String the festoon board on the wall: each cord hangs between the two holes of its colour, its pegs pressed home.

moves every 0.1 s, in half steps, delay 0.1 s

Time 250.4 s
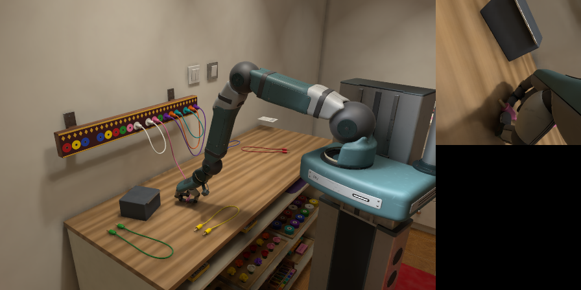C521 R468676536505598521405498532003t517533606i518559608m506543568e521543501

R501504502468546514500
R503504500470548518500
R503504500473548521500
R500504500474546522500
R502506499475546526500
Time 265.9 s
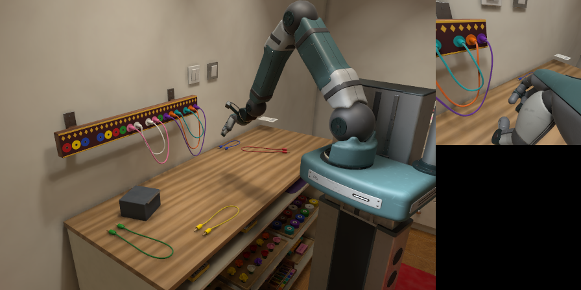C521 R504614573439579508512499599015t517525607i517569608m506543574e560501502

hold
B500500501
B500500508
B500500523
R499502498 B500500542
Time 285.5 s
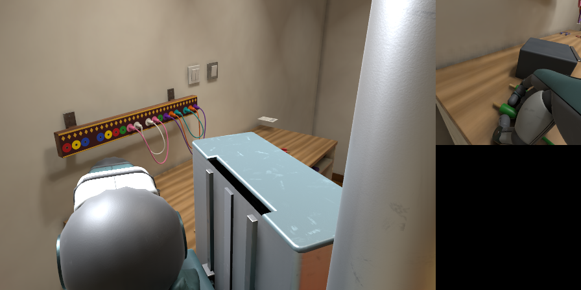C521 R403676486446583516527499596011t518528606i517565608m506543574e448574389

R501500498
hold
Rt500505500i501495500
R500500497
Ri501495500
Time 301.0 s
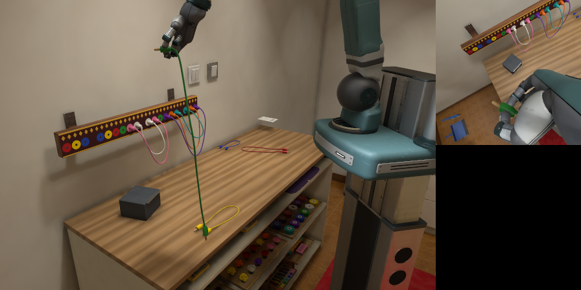C521 R465519460449561439494568573003t519533606i518559608m507545562e586466478

Rt499509495i502490494 B500500438
B500500445
B500500454
R502502498 B500500462
B500500470
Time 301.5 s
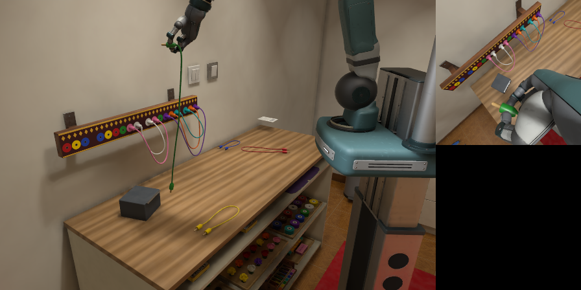C521 R464519494437561452510568573003t518534605i518559608m507545562e585466485

B500500479
R500502500 B500500489
R498502498t501510496i502489494
Ri502488493
Rt502511495
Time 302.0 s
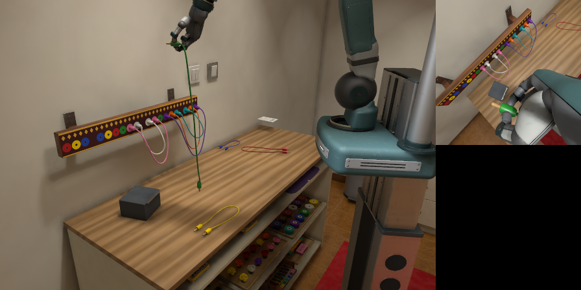C521 R465519503434561456515568572003t517534606i518559608m507545562e586466487

hold
Ri503487492
Rt502512494
hold
Rt502513493i503486491
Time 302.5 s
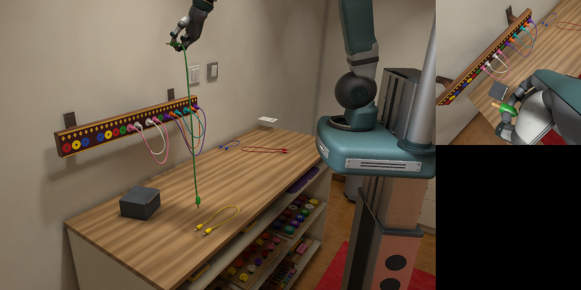C521 R465519503434561456515568572003t518534606i518559608m507545562e586466487

hold
hold
hold
hold
E504500
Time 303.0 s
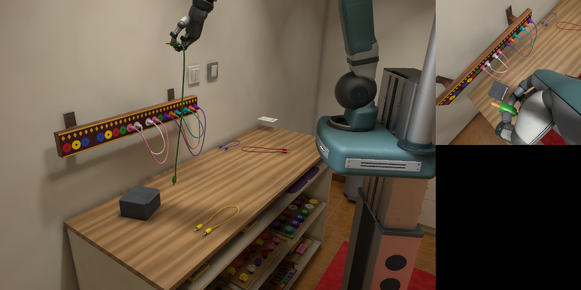C521 R465519503434561456515568572003t518534605i519559608m507545562e586466487

E521502
E551506
E585511
E616515
E636518
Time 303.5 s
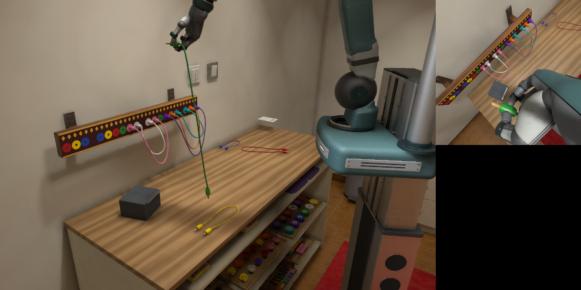C521 R465519503434561456515568572003t518534605i519559608m507545562e586466487

E643519
E635518
E614515
E582511
hold
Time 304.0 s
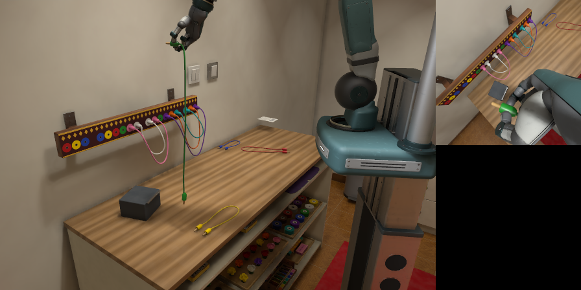C521 R465519503434561456515568572003t518534605i519559608m507545562e586466487

hold
hold
hold
hold
hold
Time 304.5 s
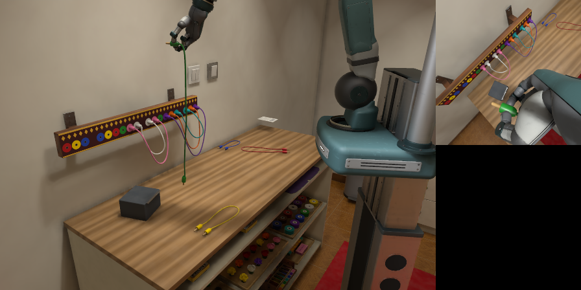C521 R465519503434561456515568572003t518534605i519559608m507545562e586466487

hold
hold
hold
hold
R502530499499502498500t501511495i502487492
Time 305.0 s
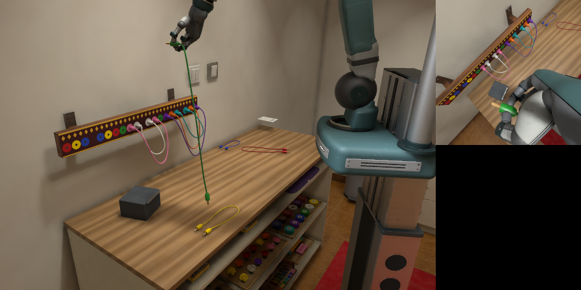C521 R465519503434561456515568572003t518534605i519559608m507545562e586466487

R504560498496504497500t501509496i502489493
R506592504495508494500t501508497i500490494
R509610518495512494500t502506498i499492495
R506602555497516495500t501504498i500494496
R506580590499520498500t501505498i501493496
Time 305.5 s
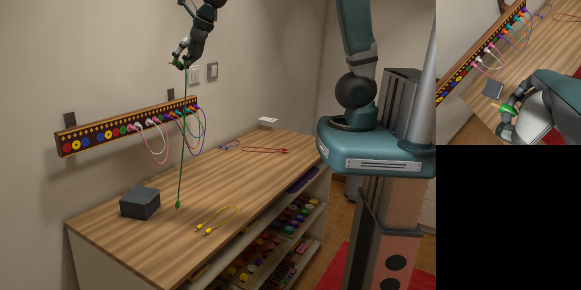C521 R467537504433562458521569569003t518534606i518559608m507545562e583467488

R507558619500524500500t501506497
R505540631500526500500t501507496i502491495
R506538632500526500500t501508496
R504550627500524500500t501509496i502490494
R490570612500518500500i502489494
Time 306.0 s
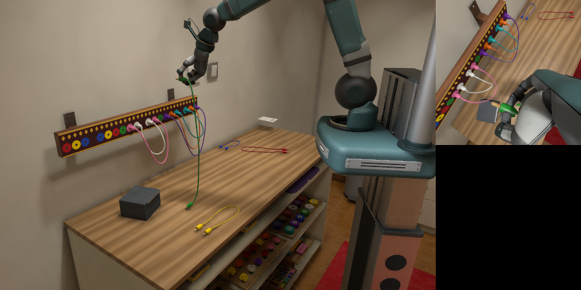C521 R467554537426562474537570561003t518534606i519559608m507545562e571471498

R474588593500512500500
R461604572501508502500i502490494
R456616557501506502500
R456620550
R455616549501502502500
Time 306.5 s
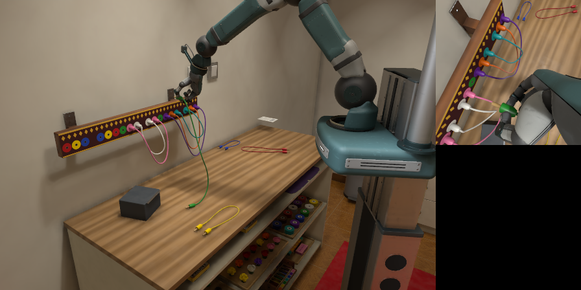C521 R460576556424562481543570558003t518534606i518559607m507545562e556482509

R449598551501504502500
R447574555
R452546548500504500500
R462524536
R478510519t501510495i502489495
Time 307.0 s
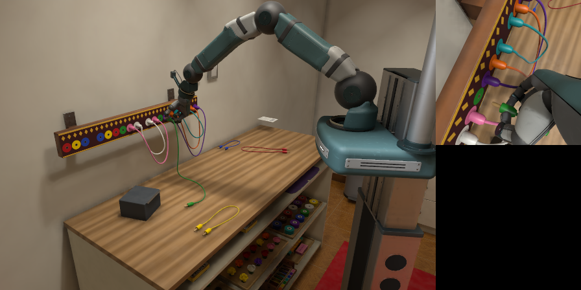C521 R446599569424563483544570556003t518534606i518559607m507545562e540502520

hold
hold
hold
hold
hold
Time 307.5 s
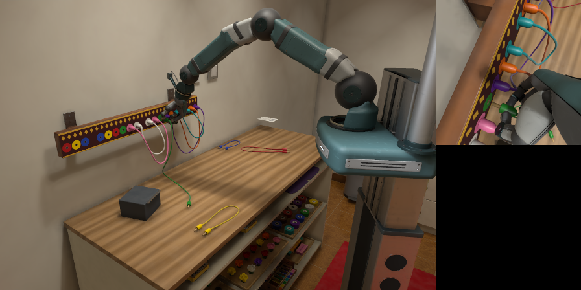C521 R444600571424562483544570556003t518534606i518559608m507545562e538505521

R498502501503498501500
R496502502
R495502503
R494502505
R494502505
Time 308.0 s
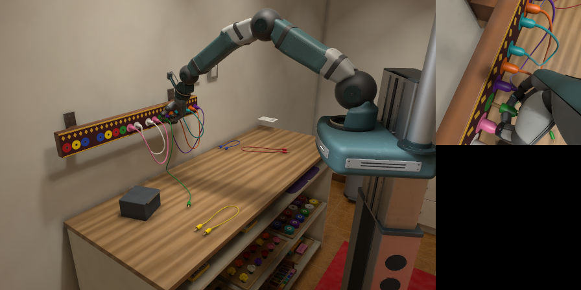C521 R443600571423562483543569557003t518534606i518559608m507545562e538506521

R494500505
hold
hold
hold
R496502502
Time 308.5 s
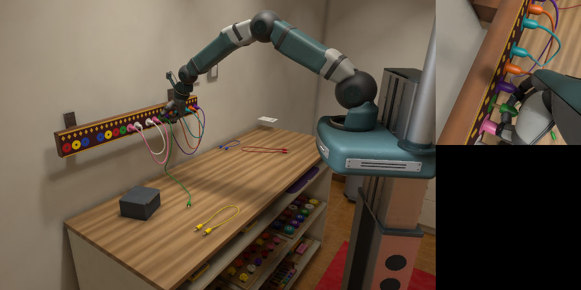C521 R442600572423562483544569557003t517534606i518559608m507545562e538507522

hold
R498502501
R502502499
R505502497501500502500
R505500497502502504500
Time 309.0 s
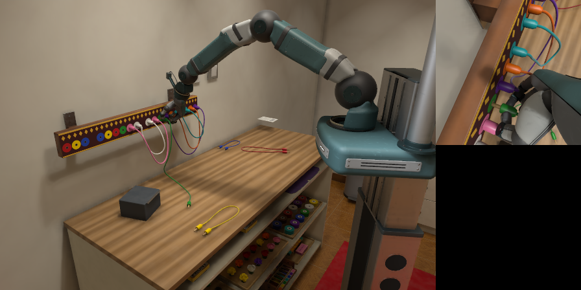C521 R442600572423562483543570557003t517534606i518559608m507545562e538507522

R502500499501506506500
R498500501
R495502504
R494502505
R494502505
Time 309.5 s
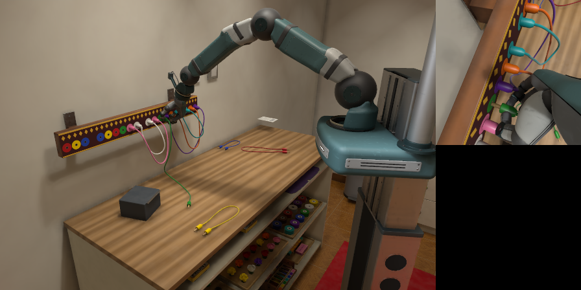C521 R442600572421559486543571556003t517534606i518559608m507545562e538505521

R497500504
hold
hold
hold
hold
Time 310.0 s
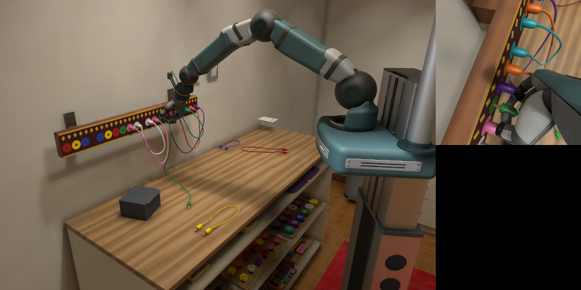C521 R442600573421559486543571556003t517534606i518559608m507545562e538506522

hold
Rt502513494i503486492m500500501
Rt503521488i505479486
Rt504525484i506476482
Rt504525483
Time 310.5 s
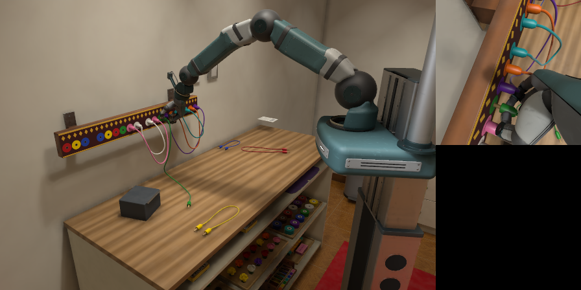C521 R441600573421559486543571556003t517534606i518559608m507545563e538506522

R497500504t504525483i506475481
R494500505
R493500508
R489500510
R487500511
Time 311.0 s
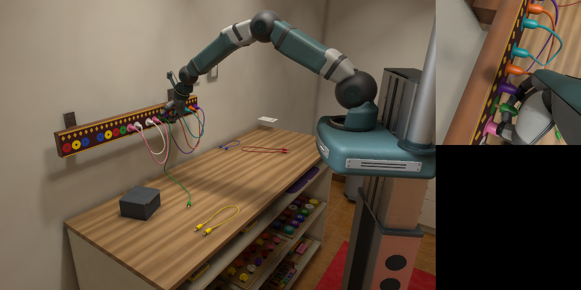C521 R441600573421560486543571556002t517535606i518559608m507545563e538507522

R490502507
R490500507
R489500510
hold
R490500507
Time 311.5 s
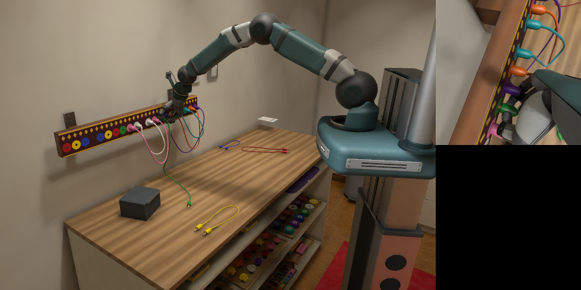C521 R440600574421560486543571556002t516535606i518559608m507545563e537509522

hold
hold
hold
hold
R495500503t505524484i506475482
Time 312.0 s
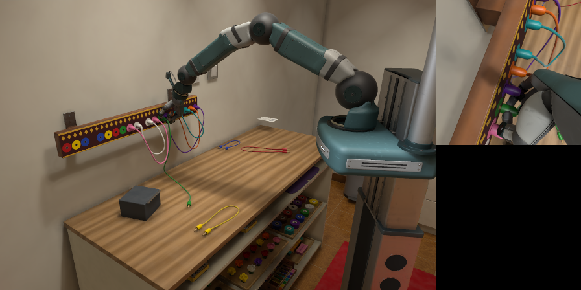C521 R440600574421560486543571556002t516535606i518559608m507545563e537509522

R498500501t504515493i504484489m500499503
R500500500t502500499i501499497m500498507
R502500499t501491500i499509499m500500508
R507502492t501490500i499510499m500500506
R517504485t501490501i499509500m500500505
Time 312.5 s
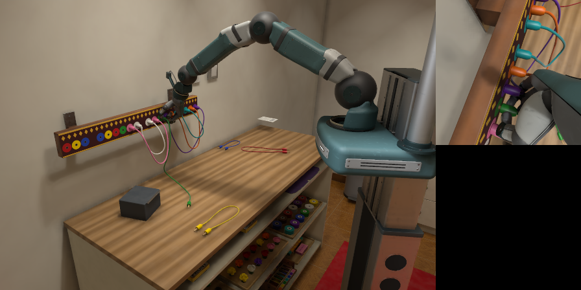C521 R440600574421559486543571556005t517533606i518562607m507544569e537508522

R523502478t500496501i499506500
R522498476500498500500t500500501i500501500
R510492480i500499500
R498486481500498500500i500498500
R495486485
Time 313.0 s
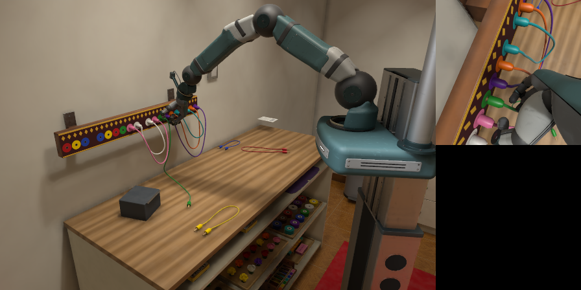C521 R444598569421559485542571557017t517525607i517570607m507544574e540502520

R493490490500498500500t500500499
R489494501i500499500
R483500511
R480502514
R478500515
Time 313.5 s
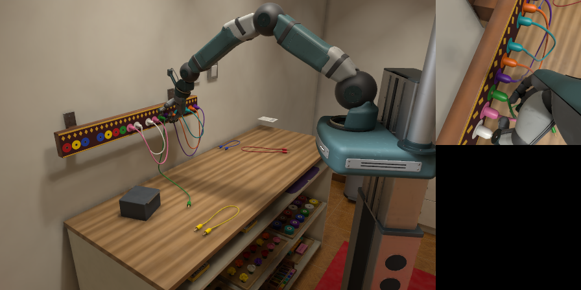C521 R442596567421559484542571557016t517525606i517569607m507544574e539502519

R475498517i500499501
R472500520i500499502
hold
Ri500498502
hold
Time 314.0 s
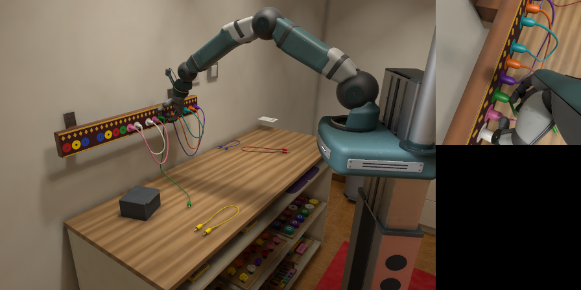C521 R441597569422560484543571556016t517525606i517569607m507544574e538505520

Ri500498502
Ri500498502
hold
hold
hold
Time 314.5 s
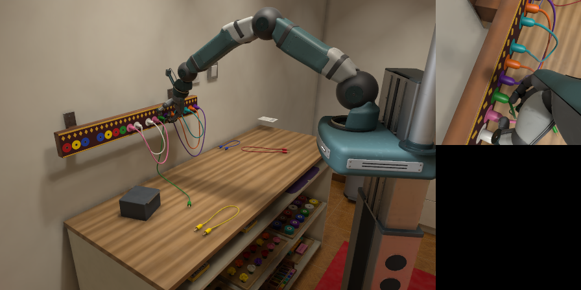C521 R441596569421560485543571556016t517525606i517569607m507544574e538505520

hold
Ri500498502
hold
hold
R475498512
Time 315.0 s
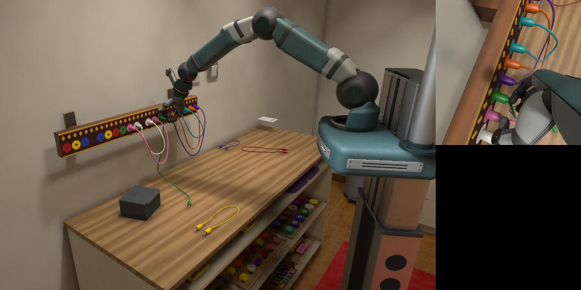C521 R441596569421560485543571556016t517525606i517569608m507544574e538505520

hold
hold
hold
Ri500499502
hold
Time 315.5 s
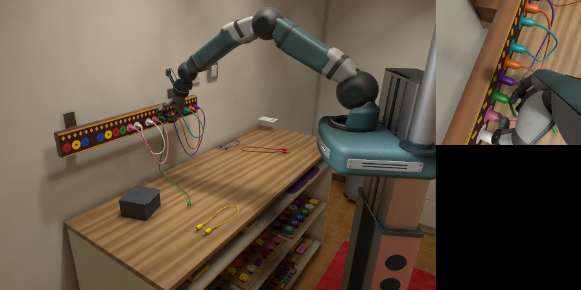C521 R441596569421560485543571556016t517525606i517569608m507544574e538505520

hold
hold
R499498503
R522496496504498503500
R547490500502500499500
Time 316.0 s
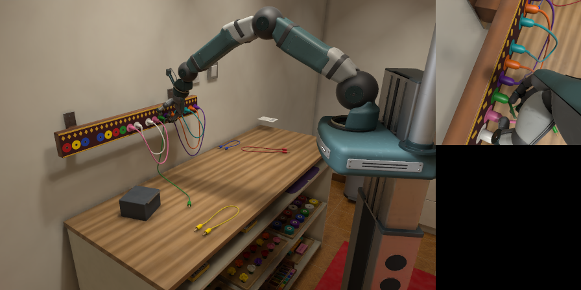C521 R442596569421559485542571556016t517525606i517570610m507544574e539504520

R565476506502500499500i501498498
R585468492510490497500i500500498
R596474469516472497500
R589492450523456493500
R575510439529446491500
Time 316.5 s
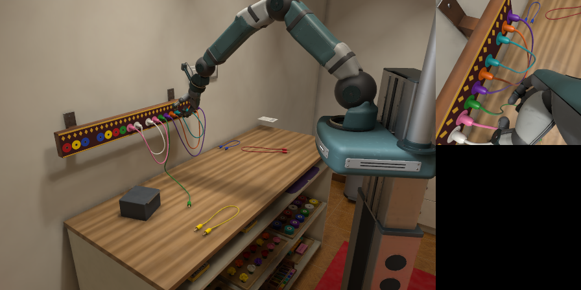C521 R460590567423561482538566565016t517525606i517568608m507544574e551489516

R559528438531442490500
R545538442531442490500
R536546447532442489500
R528554453532442489500
R522562458532444489500
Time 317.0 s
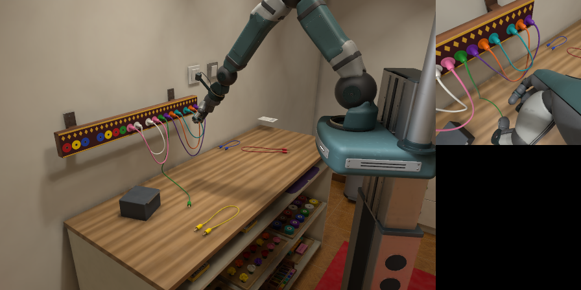C521 R476597551443575467501541591016t517525606i517568608m507544574e558482511

R515568462532444489500
R508576467534444488500
R501580470534444488500
R497584475533444486500
R493588477533444486500
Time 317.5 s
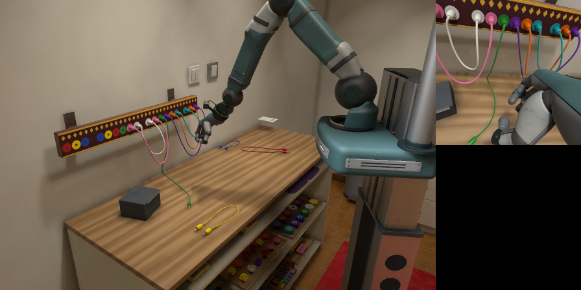C521 R481616542469590470456515588016t517525606i517568608m507544574e549489513

R488588479534444488500
R483588479534444488500
R479584479535444490500
R474580479535444490500
R472580478534444488500
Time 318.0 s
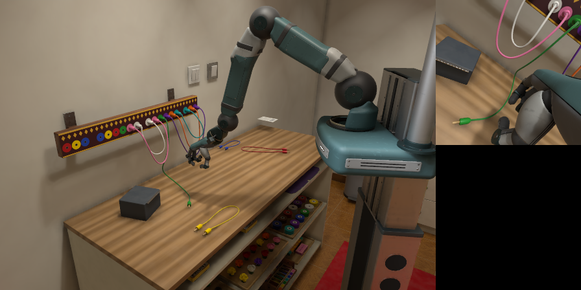C521 R479640537492599491418499557016t517525606i517568608m507544574e535506516

R472582478534446488500
R473588480533450491500
R474594484530456492500
R482584486518472496500
R492564493508486498500
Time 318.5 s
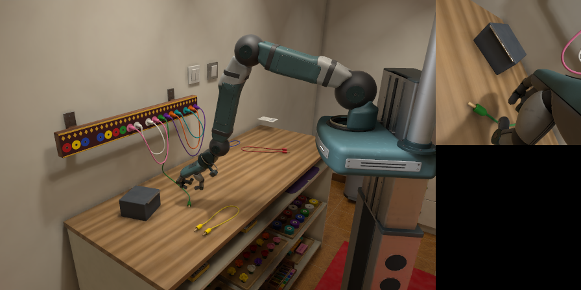C521 R471662533500598520401498511016t517525606i517568608m507544574e524527514

R498534496
hold
hold
R499500498500500500500
Rt500502500
R498502496504494500500t500506499i501494498m500500499
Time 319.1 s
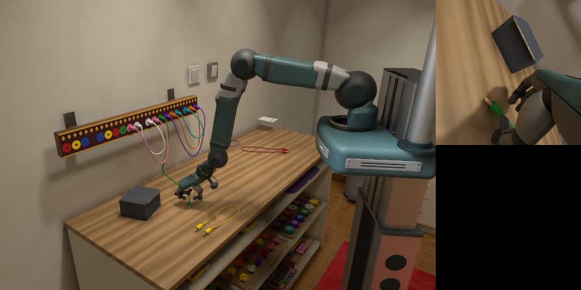C521 R470671532500597524400498505016t517525606i517568608m507544574e522535513

R498506492509488500500t500503501i500497500m499500500
R499514489509486500500t500507498i501492497m500500499
R499520489508488498500t500499501i500501501m500500501
R499524494
R501526497t500497501m500500501
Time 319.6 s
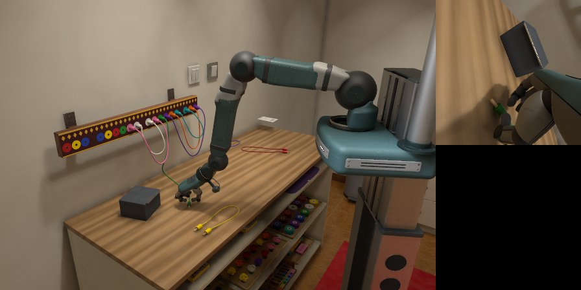C521 R470673530498595530400499496006t517531605i518562606m506544574e521537512

R500518500
R500508500
hold
hold
Rt500505500i500495500
R500500500
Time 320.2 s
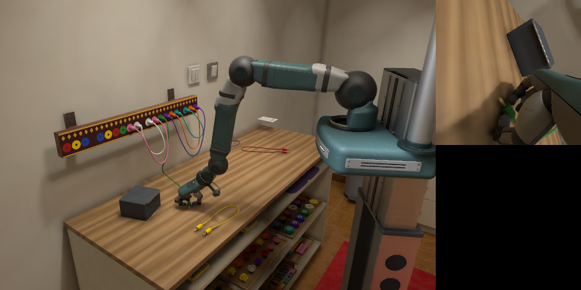C521 R470676530498595531400499495011t517528606i518565608m506544574e520540512

Ri500495500
Ri501495500
Rt500498499i500499499
Rt501499499i501498498m500500497
R500502500492510502500
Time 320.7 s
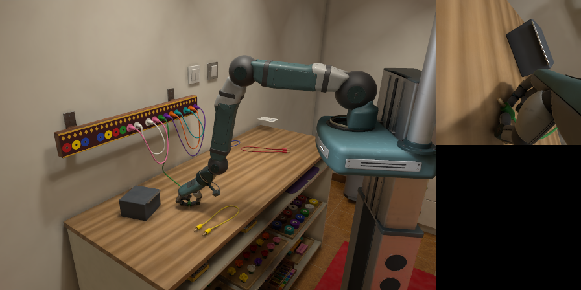C521 R470676530498595531400499495005t517532607i518560609m506544574e520540512

R500504500483522502500t500503499i500497499m500500497
R501504502474532501500i500498500m500500497
R501504502469540504500m500500497
R501504502468544507500m500500497
R503504501467546509500
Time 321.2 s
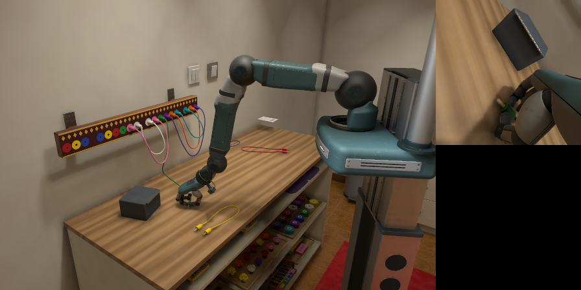C521 R470676530500599513402498518004t517532606i518560608m506544570e521540513

R503504501468546511500i500497499
R503504501469546515500
R503506501471546518500
R503506501470544521500
R502504499472544525500
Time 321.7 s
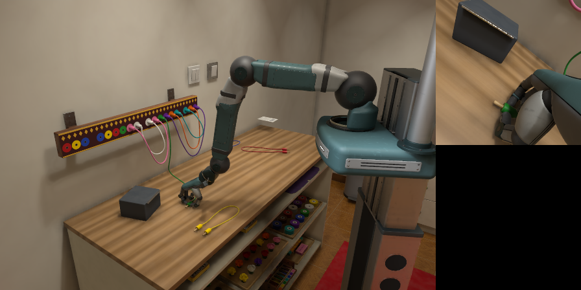C521 R470677529488598486418498558004t517533606i518560608m506544568e522541515

R502506499472542529500
R502506499474540533500
R502504499476534534500
R502506499479528530500
R500506500485520525500
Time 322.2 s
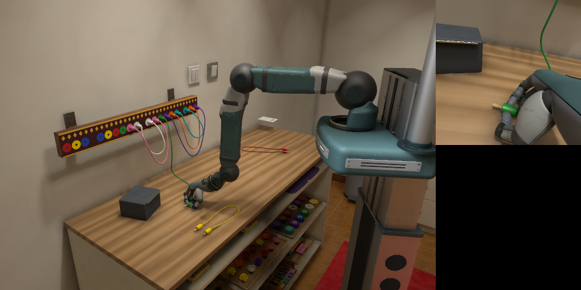C521 R469676528455585472445498584003t517533606i518560608m506544568e521547516

R500504500492510515500
hold
hold
hold
hold
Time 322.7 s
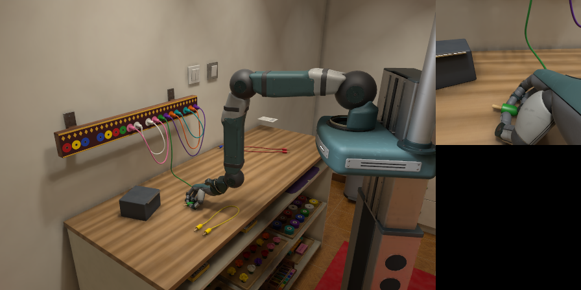C521 R469676528442576471454499589003t517533606i518560608m506544568e521552516

hold
R498478501
R498446501t500504498i501494497
R500414500503498496500t501508496i502490495m500500499
R500392500504496494500t501510495i502488494m500500497
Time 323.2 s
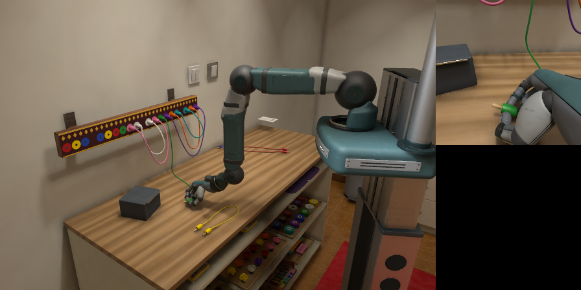C521 R469671528442576471454499589003t517533606i518560608m506544568e522546516

R499376498505494491500
R499370498506492490500m500500497
R498368496506490490500m500501498
R496368497506492488500
R496370495498498492500
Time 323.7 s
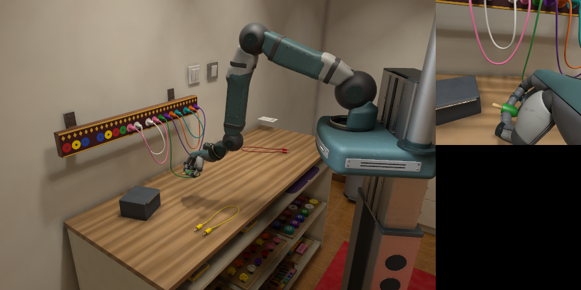C521 R469638528450582472449498586002t518534606i518558608m507544564e530512513

R494372492488508499500
R484390485472520502500
R473410482459532502500
R463430483454538502500
R454444487452540501500
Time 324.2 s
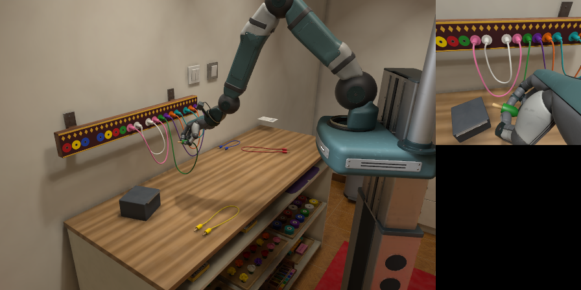C521 R466607525447577464460515590003t518534606i518558608m507545563e547487504

R443450492453542500500
R433452499454544498500
R423458506456546497500
R416464510458548496500
R413476513461548497500
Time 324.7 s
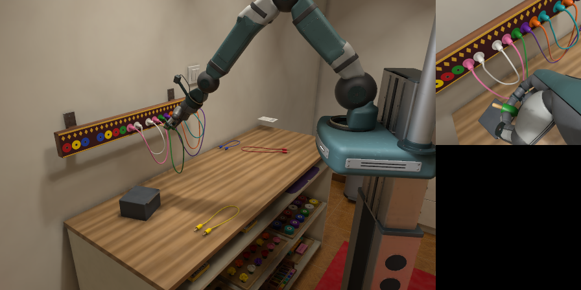C521 R450592524431560459496553585003t518534606i518558608m507545563e548485501

R415492512462550496500
R421516507463552498500
R427538504466552499500
R429550514473546500500
R428550526480536501500
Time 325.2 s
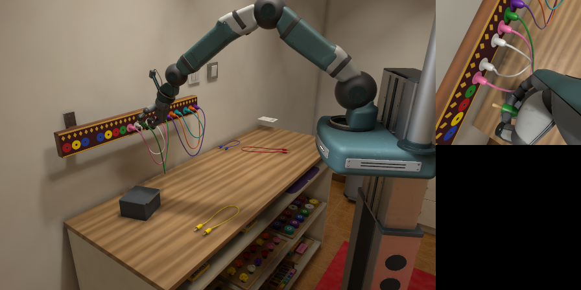C521 R427591527417550475531578554003t518534606i518558608m506545563e536498502

R441538529489522501500
R459522526496510502500
R479510517499504503500
hold
hold
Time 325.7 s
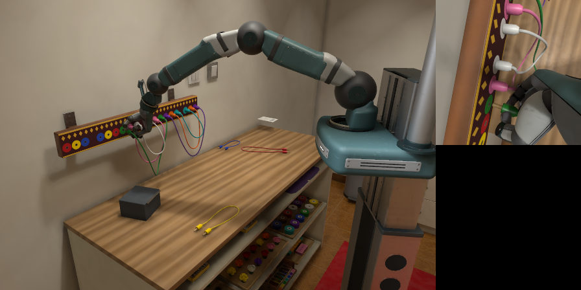C521 R413600533414548486540583539003t518534606i518558608m506545563e526515504

R500500500500500500500
hold
hold
hold
hold
